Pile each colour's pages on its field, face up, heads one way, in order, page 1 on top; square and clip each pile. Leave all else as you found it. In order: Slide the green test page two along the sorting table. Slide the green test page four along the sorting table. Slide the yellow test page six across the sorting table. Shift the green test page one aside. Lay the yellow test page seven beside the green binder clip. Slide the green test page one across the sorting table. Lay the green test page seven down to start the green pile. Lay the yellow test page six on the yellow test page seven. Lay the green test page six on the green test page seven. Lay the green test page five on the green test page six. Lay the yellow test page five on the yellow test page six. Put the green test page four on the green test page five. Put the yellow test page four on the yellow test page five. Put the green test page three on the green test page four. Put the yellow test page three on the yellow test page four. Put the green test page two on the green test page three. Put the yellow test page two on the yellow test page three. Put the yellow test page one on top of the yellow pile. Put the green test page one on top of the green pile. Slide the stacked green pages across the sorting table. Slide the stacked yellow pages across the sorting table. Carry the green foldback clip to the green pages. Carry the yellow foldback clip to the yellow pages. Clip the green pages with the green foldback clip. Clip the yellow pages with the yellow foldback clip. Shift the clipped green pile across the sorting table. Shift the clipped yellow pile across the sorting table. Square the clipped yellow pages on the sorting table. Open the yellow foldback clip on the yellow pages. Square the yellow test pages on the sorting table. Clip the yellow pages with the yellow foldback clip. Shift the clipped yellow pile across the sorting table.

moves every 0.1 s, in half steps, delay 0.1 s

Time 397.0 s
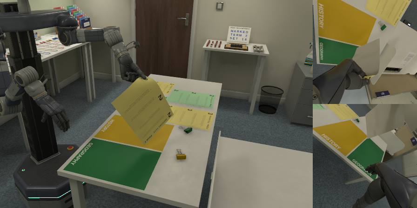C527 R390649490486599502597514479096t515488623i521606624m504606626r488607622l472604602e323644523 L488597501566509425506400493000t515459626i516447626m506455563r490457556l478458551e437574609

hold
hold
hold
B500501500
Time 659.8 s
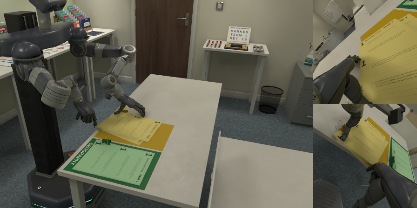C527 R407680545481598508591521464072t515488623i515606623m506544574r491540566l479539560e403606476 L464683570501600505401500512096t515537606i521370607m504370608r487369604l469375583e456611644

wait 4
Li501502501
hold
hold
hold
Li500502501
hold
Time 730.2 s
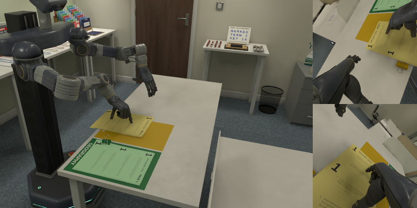C527 R456675547496600493597502474071t516487622i516602625m506544574r491540566l479539560e411602484 L479654604476594525435466568096t515536606i521370607m504370608r488369604l469375583e440620676

R495458456501484512500e454464451
R495474437505474519500e435472440
R495484423506470520500e426480441
R494488419505470519500e427486448 L495500496
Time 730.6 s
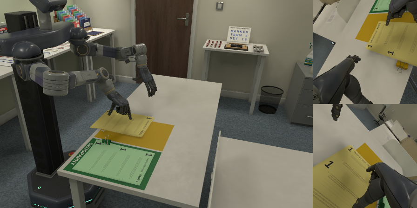C527 R455665538489599494598510485072t516488623i516605624m506544574r491540566l479539560e401594475 L479654605476594525435466568096t515536606i521370607m504370608r488369604l469375583e440620676

R494488419505470519500e436492461 L491510476
R494490421504468521500e446498469 L485518454
R494488419505468519500e457504479 L481520444
R496490426505470518500e466510483 L482522442
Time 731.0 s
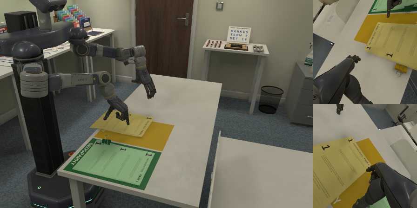C527 R454663520475597494596526509072t515488623i516605624m506544574r491540566l479539560e387591465 L477656599476594525435466568096t515536606i521370607m504370608r488369604l469375583e442621673

R495492456503482512500 L482522442
L481520448
L487512470
hold
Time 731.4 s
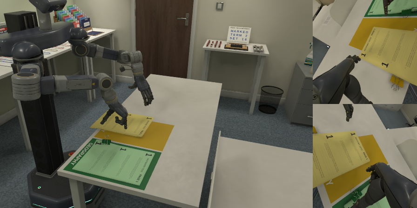C527 R453661509467594492591534522072t515488623i516605624m506544574r491540566l479539560e382593463 L474661586476594525435465568096t515536606i521370607m504370608r488369604l469375583e446623664

R497500501
hold
hold
hold
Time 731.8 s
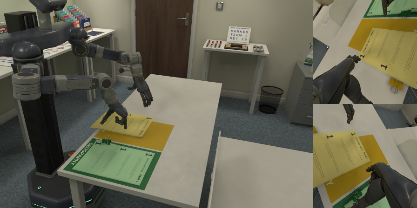C527 R453661510467594492591534522072t515488623i516605624m506544574r491540566l479539560e382593463 L473661585476594525435466568096t515536606i521370607m504370608r488369604l469375583e447623663

hold
hold
hold
L499498502
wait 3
Lt500500501i500501502m500501501
Lt500496505i498506506m499515506r500509505l501502502
Lt503489510i496515512m500558501r499544510l502521518
Lt502482514i495520514m501579478r501581488l506558519
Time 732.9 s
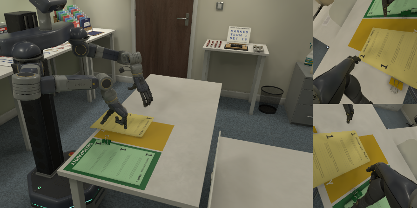C527 R453661510467594492591534522072t515488623i516605624m506544574r491540566l479539560e382593463 L473661585476594525435466568096t515534609i520373611m504379612r488375607l469376585e447623663

Lt501481512i496518511m503565462r502576465l509580491
Lt501486507i498512506r501545456l507563461
Lt498493502m501508485r501513473l504529460
Lt498497501m500502494l500504479
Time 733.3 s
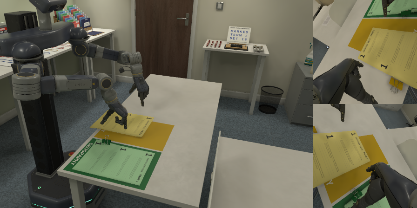C527 R453661510467594492591534522072t515488623i516605624m506544574r491540566l479539560e382593463 L473661585476594525435466568075t517514623i515393623m506455578r489459575l478460573e447623663

Lm500501497l500500493
Lr500500495l501500496 B496500500
B486500500
Lr500500498 B472500500
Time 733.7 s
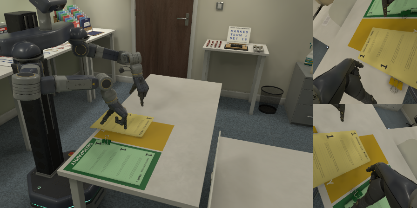C527 R452662510467594492591534522072t515488623i516605624m506544574r491540566l479539560e382593463 L473662586476594525435465568072t515512623i515394624m506456575r490460568l479461560e446623664

Lr500500499 B459500501
B449501501
B443501501
B442501500
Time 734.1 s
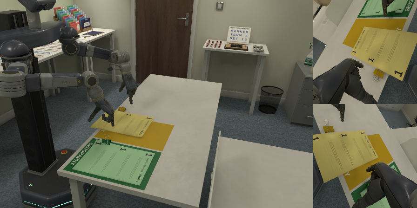C527 R433661516467594492591534522072t515488623i516605624m506544574r491540566l479539560e365592468 L453661592476594525435466568072t515512623i515394624m506456575r490460566l479461559e430623669

B445500501
B452500501
L503502499 B463500500
B476501500
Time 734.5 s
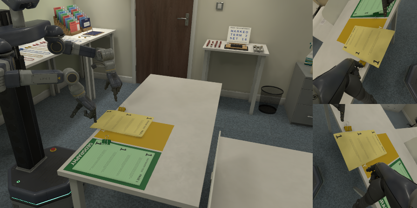C527 R411661523467594492591534523072t515488623i516605624m506544574r491540566l479539560e343593475 L431661599476594525435466567072t515512623i515394624m506456575r490460566l479461559e406623676

B489500500
hold
hold
hold
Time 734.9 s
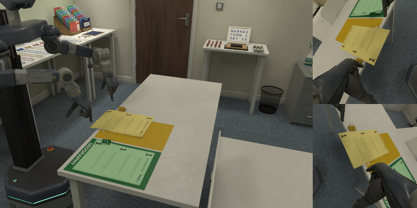C527 R407662524467594492591534523072t515488623i516605624m506544574r491540566l479539560e337593477 L428661600476594525435466568072t515512623i515394624m506456575r490460566l479461559e400623677

hold
hold
hold
hold
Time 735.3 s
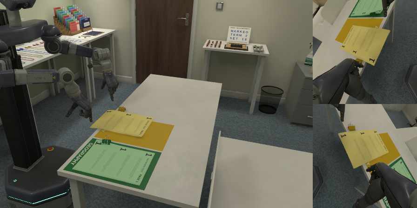C527 R407661524467594492591534523072t515488623i516605624m506544574r491540566l479539560e336593477 L427661600476594525435466568072t515512623i515394624m506456575r490460566l479461559e400623678

hold
R497532503 L497532501
R496564505 L497564501
R497574507e512536503 L499574502
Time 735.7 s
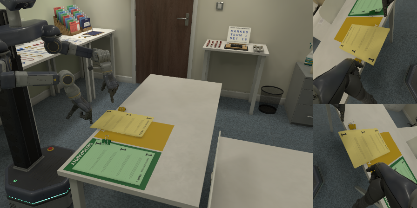C527 R407666524467594492591534523072t515488623i516605624m506544574r491540566l479539560e337594477 L427666600476594525435466568072t515512623i515394624m506456575r490460566l479461559e400625678

R499566508 L498568499
R500542511 L496544494
R500518515 L494518489
R503504519 L494504484
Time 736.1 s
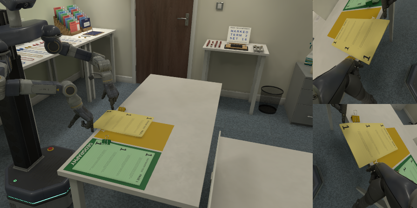C527 R407678526467594492591534523072t515488623i516605624m506544574r491540566l479539560e339601477 L427678599476594525435465568072t515512623i515394624m506456575r490460566l479461559e396632677

R503500519 L492500483
hold
hold
R499498502 L498498499
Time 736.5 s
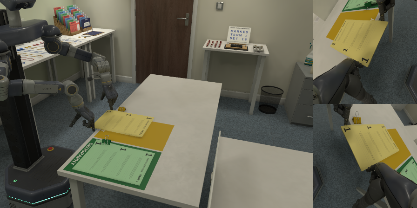C527 R407679529467594492591534523072t515488623i515605624m506544574r491540566l479539560e341602479 L426679596476594525435466568072t515512623i515395624m506456575r490460566l479461559e397632675

R498498499 L499498502e503494503
R490498489 L497500516e496494514
R475500482i500501500 L488500527
R449502497 L458502530
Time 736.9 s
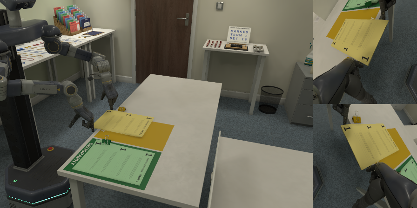C527 R406679527467594492591534523072t515488623i515605624m506544574r491540566l479539560e340602478 L426679598476594525435466567072t515512623i515395624m506456575r490460566l479461559e397632677

R427504516e463490484 L430504526
R427504536 L418504507
R435502552 L417502490
R446502563 L422502474e503508484
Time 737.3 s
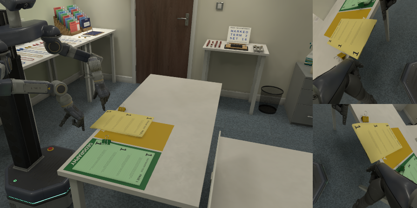C527 R392680532467594492591534523071t515488623i515604624m506544574r491540566l479539560e333600475 L411680601476594524435466568072t515512623i515395624m506456575r490460566l479461559e391636683

R462502566 L433500464
R507500534 L488500468
R554500497 L548500475500500500500
R587500477e539498520 L586498474
